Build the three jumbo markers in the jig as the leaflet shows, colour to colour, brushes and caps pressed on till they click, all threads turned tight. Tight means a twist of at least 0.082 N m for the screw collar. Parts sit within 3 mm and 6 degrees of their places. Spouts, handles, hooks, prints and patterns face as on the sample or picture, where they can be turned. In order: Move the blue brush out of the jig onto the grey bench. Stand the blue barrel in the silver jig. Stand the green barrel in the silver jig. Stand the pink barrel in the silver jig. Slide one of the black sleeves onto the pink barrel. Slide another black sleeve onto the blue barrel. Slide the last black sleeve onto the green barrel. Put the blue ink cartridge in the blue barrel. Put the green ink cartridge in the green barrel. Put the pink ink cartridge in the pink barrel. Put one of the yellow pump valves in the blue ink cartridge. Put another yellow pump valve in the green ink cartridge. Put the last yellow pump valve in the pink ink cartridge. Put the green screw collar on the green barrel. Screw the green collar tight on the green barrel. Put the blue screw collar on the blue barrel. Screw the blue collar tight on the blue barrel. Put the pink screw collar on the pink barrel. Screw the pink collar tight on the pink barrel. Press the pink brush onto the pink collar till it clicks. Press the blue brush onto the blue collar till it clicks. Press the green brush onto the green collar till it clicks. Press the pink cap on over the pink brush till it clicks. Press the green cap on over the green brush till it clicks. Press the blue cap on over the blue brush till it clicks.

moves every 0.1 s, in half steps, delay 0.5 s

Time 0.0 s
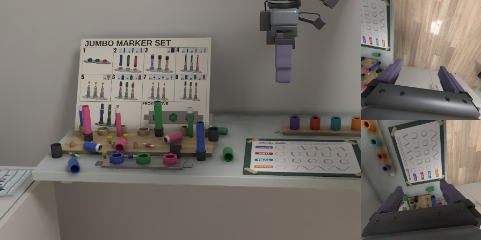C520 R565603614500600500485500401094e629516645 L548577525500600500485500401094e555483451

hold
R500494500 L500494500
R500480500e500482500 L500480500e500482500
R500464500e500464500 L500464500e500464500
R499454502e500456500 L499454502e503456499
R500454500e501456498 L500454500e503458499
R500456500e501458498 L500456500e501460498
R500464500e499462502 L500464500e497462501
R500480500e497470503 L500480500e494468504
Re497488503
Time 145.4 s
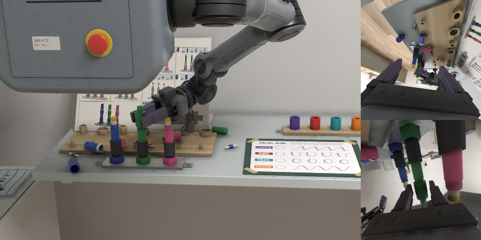C520 R468625603421519441560500420043e557559585 L422610636550579464558500582094e343531603

R498506499529498461500
R500506500533496456500
R502506501537494453500
R504504502540490452500
R504504502540484452500
R505504503541476455500
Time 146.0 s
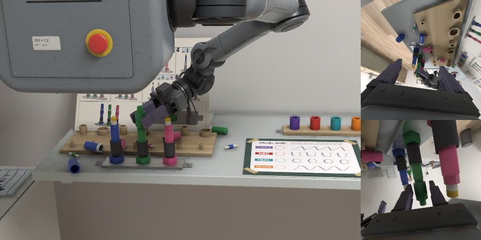C520 R468626602426538445560500420043e560551586 L422610636550579464558500582094e343531603

R505502503543468458500
R505500503543456465500
R505498504542446471500e410436514
R504498506540434479500
R503498503533424486500
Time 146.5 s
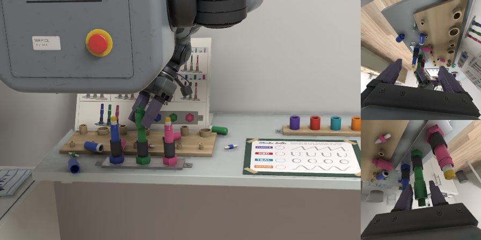C520 R468628603457582462566500425043e554532591 L422610636550579464558500582094e343531603

R502498501520414494500
R500498500507406499500e472468494
R500500500500402500500
R500500500497400501500
R500500500499402502500e477474492
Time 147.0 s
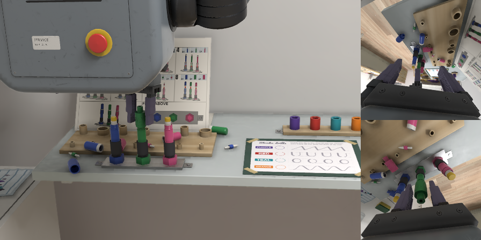C520 R470628604496600492593501464043e531514596 L422610636550579464558500582094e343531603

R499500502500402500500
R498500499500400500500
R498500499500400500500e489488495
R502498501500400500500e497494497
R500500500500400500500e500500500
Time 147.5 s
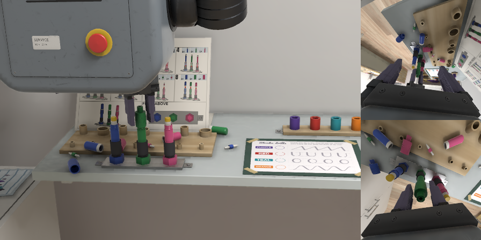C520 R470628604500600500586500551043e523506594 L422610636550579464558500582094e343531603

R500500500500402500500e500500500
R500500500500402500500e502502501
R500500500500400500500e500500500
R500500500500402500500
R500500500500418500500
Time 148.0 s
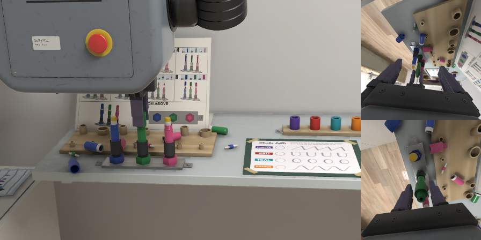C520 R470628604500600500517500598043e518501592 L422610636550579464558500582094e343531603

R500500500500438500478
R500500500498464499500
hold
R500500500
hold
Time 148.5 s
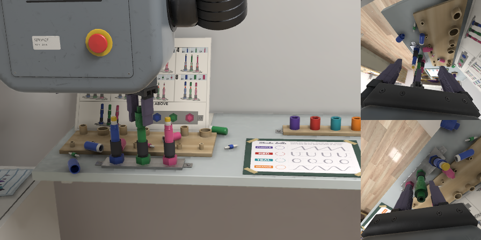C520 R470628604500600500423500564043e518500592 L422610636550579464558500582094e343531603

hold
hold
R500500500500500500492
hold
hold
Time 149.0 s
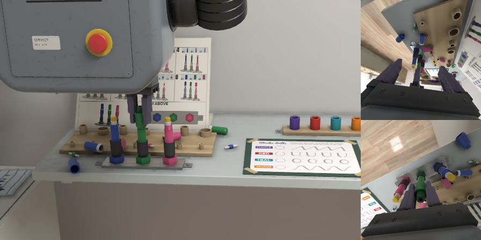C520 R470627604500600500408500538027e515499591 L422610636550579464558500582094e343531603

R500500500500522500500
R500500500500548500500
R500502500500574500500
R500502500502594501500
R500502500502604501500e524524509
R500502500500606500500
R500502500500606500500
R500502500500606500500
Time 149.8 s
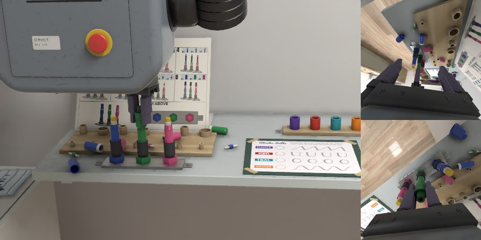C520 R470627604500600500420500560027e517500592 L422610636550579464558500582094e343531603

R502502501500606500500e519526507
R502502501500608500500
R500502500500608500500
R501502498501606498500
R501502498501606498500e514524504
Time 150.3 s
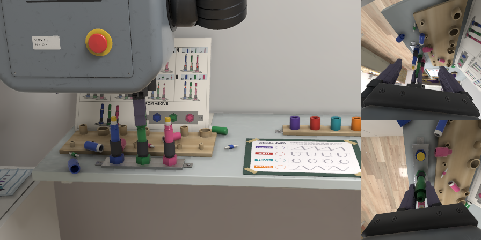C520 R470628604500600500508500600027e524507595 L422610636550579464558500582094e343531603

R503502499500606500500
R502502501498606499500
R500502500498606499500e512524503
R501502498500608500500
R501502498500606500500
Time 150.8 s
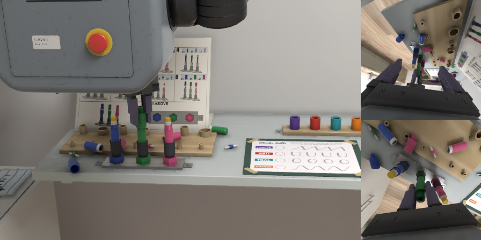C520 R470628604500600501590500544027e530515596 L422610636550579464558500582094e343531603

R501502498498606499500
R500502500498606499500e504522502
R501502498498608499500
R501502498498608499500
R501502498500606500500e500502500
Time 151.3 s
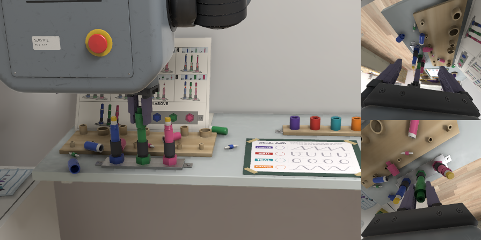C520 R470628604500600501584501446027e534523597 L422610636550579464558500582094e343531603

R501502498500606500500e496492500
R501502498498606499500
R500502500498602499500e497500501
R501502498500582500500e496488500
R501500498500556500500
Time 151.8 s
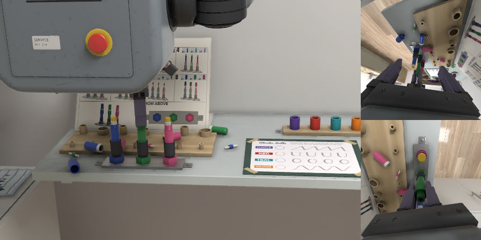C520 R470628604500600500497500400027e537530597 L422610636550579464558500582094e343531603

R500500500500530500500
hold
hold
R500500500500500500511
hold
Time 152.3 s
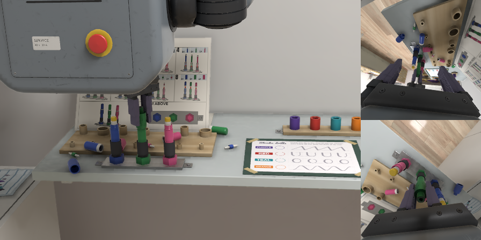C520 R470628604500600500420500440027e536529597 L422610636550579464558500582094e343531603

hold
hold
hold
hold
R500500500500474500500
R498500499500444500500
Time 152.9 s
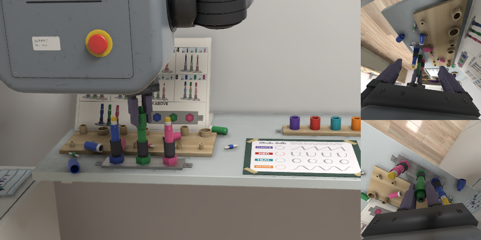C520 R470628604500600500415500447027e537530597 L422610636550579464558500582094e343531603

R498500499500422500500
R500500500500408500500e489472499
R500500500500402500500
R500500500500400500500
R501500498500400500500
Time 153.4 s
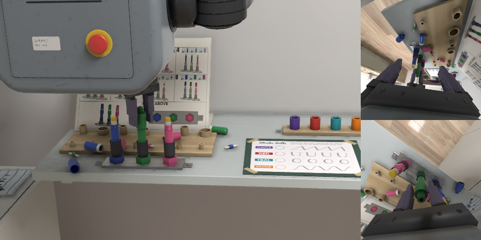C520 R470628604500600500424500435038e537529597 L422610636550579464558500582094e343531603

R500500500500400500500e487474499
R500500500500400500500
R499498502500400500500e484470497
R500500500500400500500
R500500500500400500500
